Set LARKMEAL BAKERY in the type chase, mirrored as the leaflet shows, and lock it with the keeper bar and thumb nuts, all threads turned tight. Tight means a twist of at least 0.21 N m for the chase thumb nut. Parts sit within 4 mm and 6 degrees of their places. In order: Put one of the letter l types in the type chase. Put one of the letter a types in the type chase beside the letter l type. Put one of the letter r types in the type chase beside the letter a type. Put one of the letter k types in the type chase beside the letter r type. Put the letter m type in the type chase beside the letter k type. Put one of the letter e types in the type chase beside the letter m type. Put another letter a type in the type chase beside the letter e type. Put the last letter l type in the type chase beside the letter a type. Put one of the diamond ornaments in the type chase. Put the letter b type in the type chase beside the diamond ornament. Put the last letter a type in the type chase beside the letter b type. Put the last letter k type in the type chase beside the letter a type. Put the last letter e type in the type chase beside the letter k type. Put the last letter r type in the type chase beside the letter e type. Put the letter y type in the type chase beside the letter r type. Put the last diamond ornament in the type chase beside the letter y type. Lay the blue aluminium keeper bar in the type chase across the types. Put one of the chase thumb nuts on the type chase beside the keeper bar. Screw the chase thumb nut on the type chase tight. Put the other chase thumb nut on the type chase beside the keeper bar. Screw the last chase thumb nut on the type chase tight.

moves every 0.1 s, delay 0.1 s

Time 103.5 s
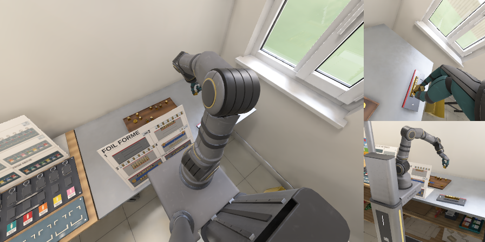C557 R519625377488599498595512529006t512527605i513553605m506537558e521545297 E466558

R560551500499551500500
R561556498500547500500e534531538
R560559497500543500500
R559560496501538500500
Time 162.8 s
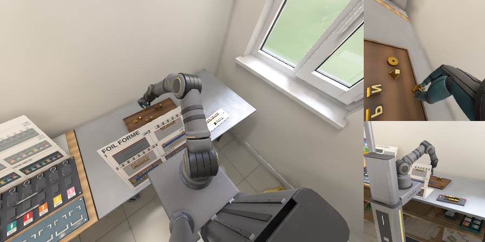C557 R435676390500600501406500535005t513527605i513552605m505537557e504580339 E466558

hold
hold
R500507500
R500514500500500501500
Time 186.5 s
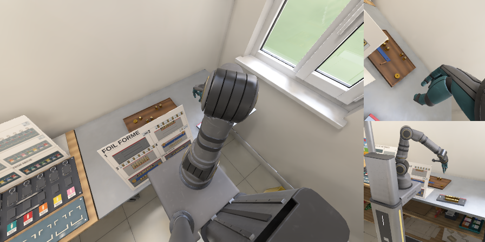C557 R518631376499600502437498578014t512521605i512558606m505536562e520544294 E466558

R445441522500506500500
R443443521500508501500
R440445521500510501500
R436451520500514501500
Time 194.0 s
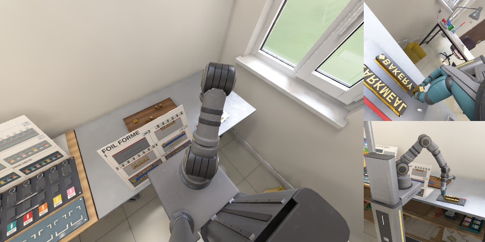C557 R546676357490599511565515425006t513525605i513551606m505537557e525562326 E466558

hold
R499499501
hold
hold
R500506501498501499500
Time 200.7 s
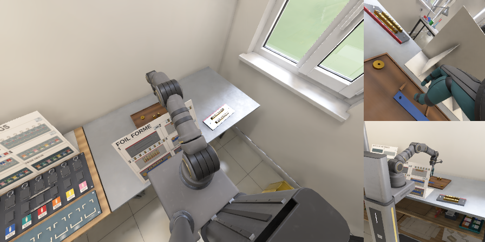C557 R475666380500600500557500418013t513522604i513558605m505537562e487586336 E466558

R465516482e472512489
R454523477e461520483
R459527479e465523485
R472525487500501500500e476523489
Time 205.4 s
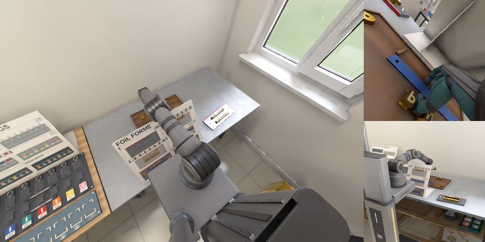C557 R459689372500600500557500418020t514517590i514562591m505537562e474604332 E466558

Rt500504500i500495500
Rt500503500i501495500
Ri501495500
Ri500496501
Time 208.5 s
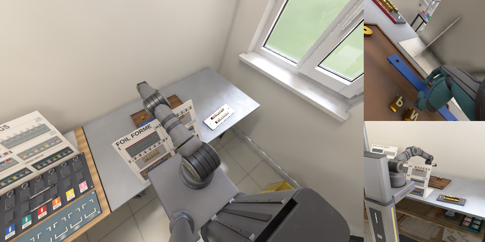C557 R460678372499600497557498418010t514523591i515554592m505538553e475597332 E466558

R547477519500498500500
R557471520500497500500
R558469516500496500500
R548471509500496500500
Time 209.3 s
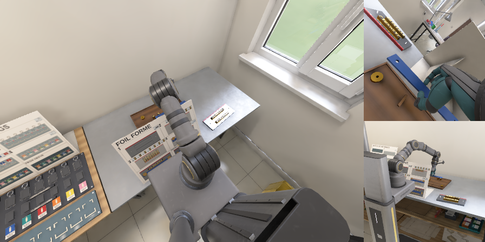C557 R486664379498600497562499421010t514523591i515554592m505538553e483581332 E466558

hold
hold
B500496500
B500485500
B500469500
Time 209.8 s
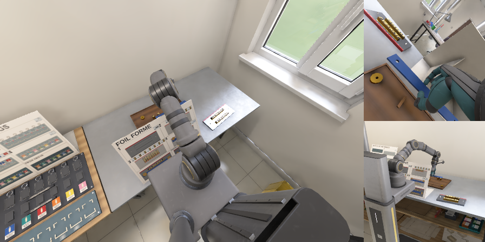C557 R486663379499600497562498422010t514523591i515554592m505538553e483581332 E466558

B500454499
B500444499
B500440499
B500442500
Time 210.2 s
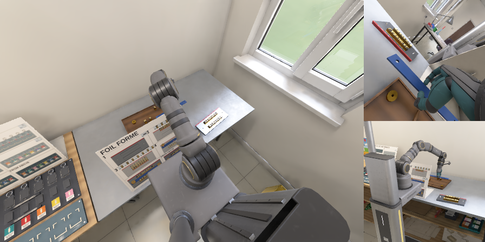C557 R486664379499600497562498421010t514523591i515554592m505538553e481581330 E466558

B500450500
B500464500
B500480499
hold
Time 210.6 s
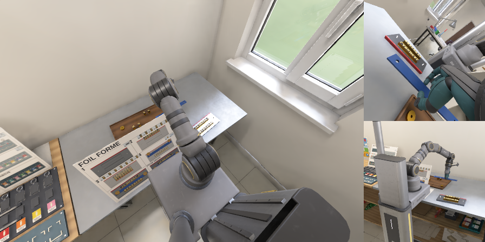C557 R485664379498600497562498421010t514523591i515554592m505538553e481581330 E466558

hold
hold
hold
R511501499
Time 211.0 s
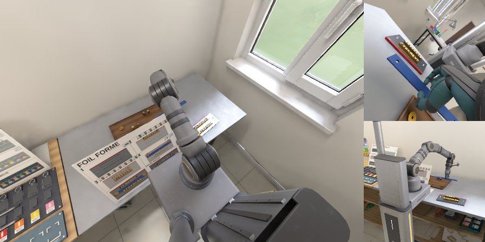C557 R486663379499600497562498421010t514523591i515554592m505538553e483581332 E466558

R524502498
R547503496
R566504495500499500500
R580505493
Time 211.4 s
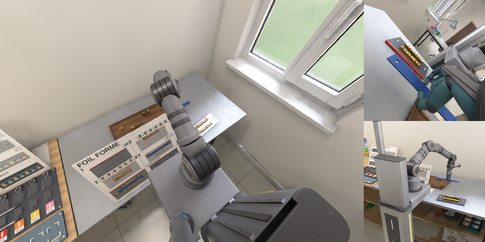C557 R495664378499600497562498422010t514523591i515554592m505538553e485579332 E466558

R585506492500498500500
R585510491500498500500
R584515492500497499500
R581522492500497499500
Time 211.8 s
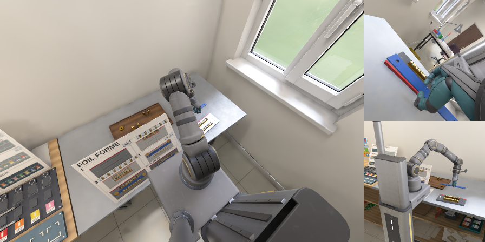C557 R523667376498600497563499423010t514523591i515554592m505538553e493575333 E466558

R576526493501497499500
R558527495
R537526496501498500500
R517518498
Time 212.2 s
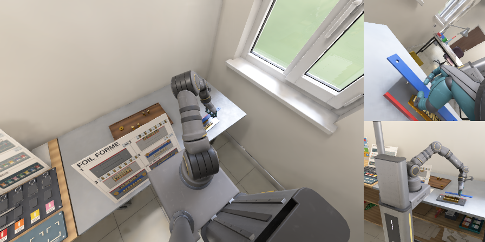C557 R547676374499600497566499424010t514523591i515554592m505538553e502578338 E466558

hold
hold
hold
R499501500502500500500
R500503499504501501500
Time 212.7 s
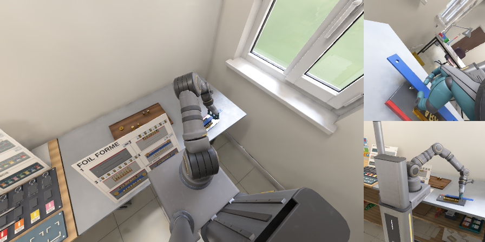C557 R550679373499600497566499425010t514523591i515554592m505538553e504581340 E466558

R500505499504501501500
R500506499504501499500
R499506500503499498500
R499505499
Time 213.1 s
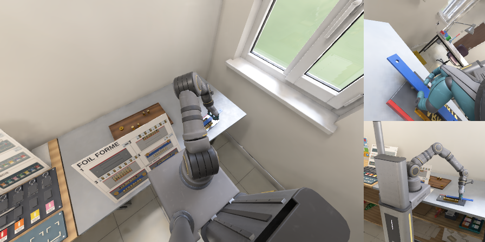C557 R550681373499600502566502425010t514523591i515554592m505538553e504580339 E466558

R500504499501499498500
R500504499502500498500
R500505500502500497500
R499505500503500497500
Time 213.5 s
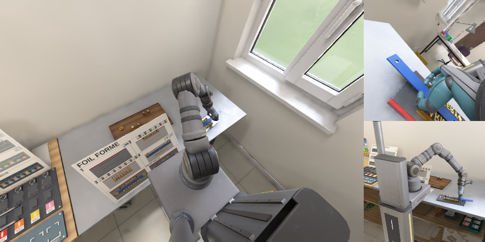C557 R550683373501600504566503425010t514523591i515554592m505538553e502581339 E466558

hold
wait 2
Rt501509496i502491496
Rt500503499i500497499
Rt500499500i500501500
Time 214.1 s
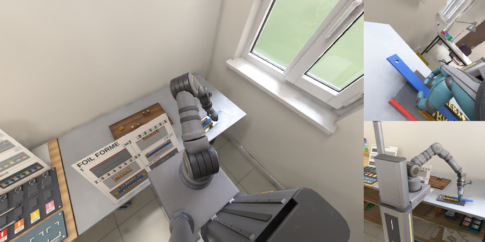C557 R550684373503600506567503425010t514523591i515554592m505538553e501582339 E466558

Rt500498500
Rt500497500i500502500
Rt500497500i500503500
Rt499494500i499507500m500500501
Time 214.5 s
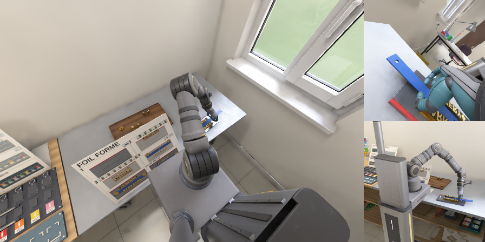C557 R549684373503600506567503425013t514521591i515555592m505538553e501582339 E466558

Rt499496500m500499505
Rm500498506
Rm500499506
Rm500500505
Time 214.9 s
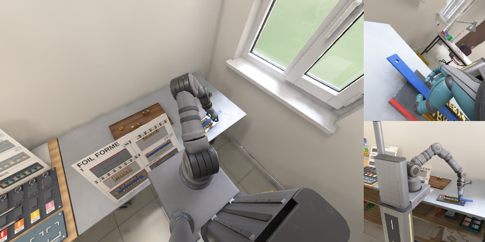C557 R550684373503600506567503425020t513516591i514561592m505536557e501582339 E466558

Rm500501504
R500498500
R501492501
R504486503500500499500
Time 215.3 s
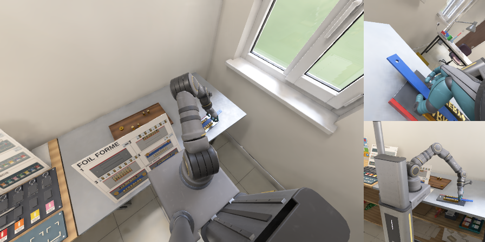C557 R550684373503600506567503425020t513516591i514562592m505537562e501582339 E466558

R513482512501500497500
R523482522502500495500e511503504
R531484529502501494500
R533485531503501493500
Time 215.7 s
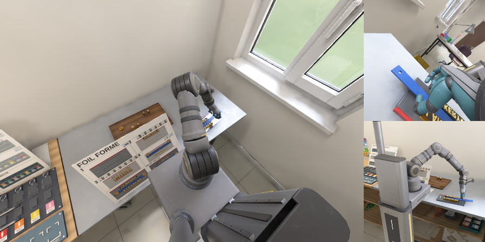C557 R554678377507599508567501425021t513516591i514562592m505537562e502581339 E466558

R529488526502500494500
R522490520502500495500
R513494512
hold
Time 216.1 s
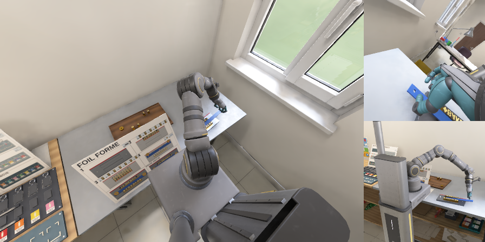C557 R564674386513599510566499425021t513516591i514562592m505537562e507585342 E466558

hold
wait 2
Rt501499503i500503505m500500504
Rt501492510i501512512m499503519
Rt501482513i503521513m499521536
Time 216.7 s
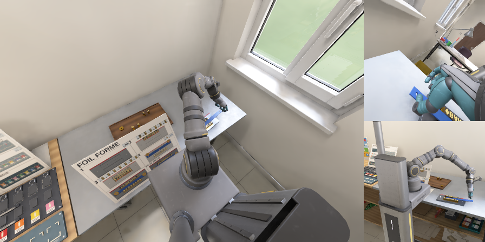C557 R565674387514599510566498425021t513516591i514562593m505537563e507586342 E466558

Rt501476509i504522507m499541537
Rt500480503i505515501m501549525
Rt498489500i504507500m501533509
Rt498495499m501519501
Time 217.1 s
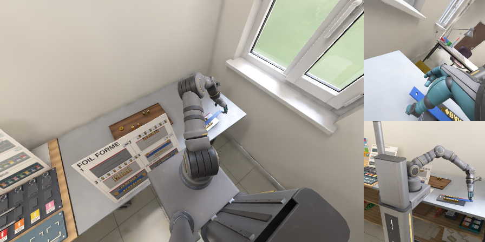C557 R565674387514599510566498425072t515494604i517586605m504570604e507586342 E466558

hold
R500501500t500507501i501495501m500497500
R500506500t500512501i501491501m500488500
R500511500t500516501i500489500
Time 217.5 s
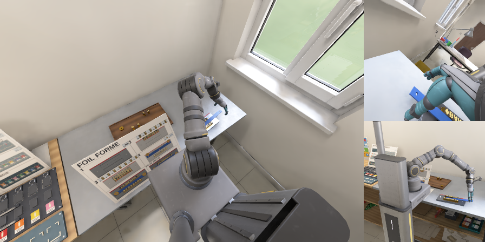C557 R565674387514599510566498425081t513491603i520587605m505588605e507586342 E466558

R499515500t500513500i500493499m500488500
R499515500t500512500m500488500
R499511500t500513500i500495499m500488500
R500506500501500500500t500508500i500490500m500489500
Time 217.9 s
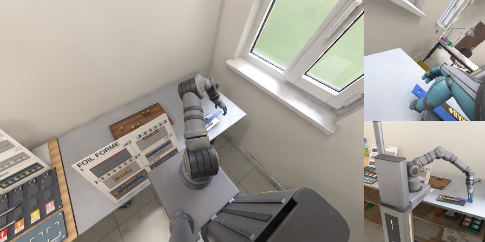C557 R565678387514599510566498425054t513507604i520575606m505572605e508589343 E466558

Rt500505500i500489500m500495500
Rt500503500i500490500m500496500
Rt500505499i500500499m500497499
Rt500501500i500497500m500498500
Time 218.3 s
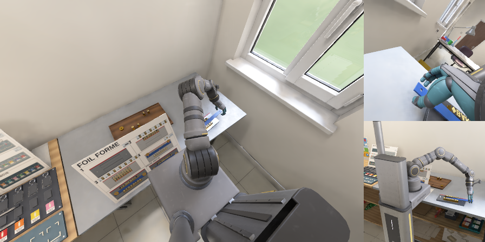C557 R565680387514598511566499425036t513515604i520564606m505563605e508590344 E466558

Rt500503499i500497499m500498499
Rt501510498i500491499m500495499
Rt500499500i501500500m501500500
Rt500498501i500501501
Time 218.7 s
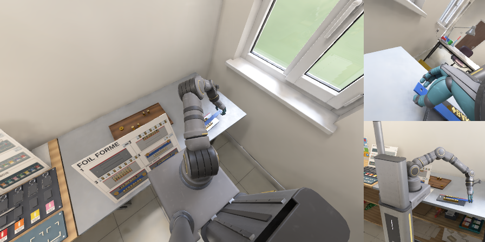C557 R565680387514598511566499425028t513520604i520560605m505560604e508590343 E466558

Ri500503501m500503501
hold
Rt500499500
Rt500502500i500497500m500499500
Rt500506500i500494500m500495500
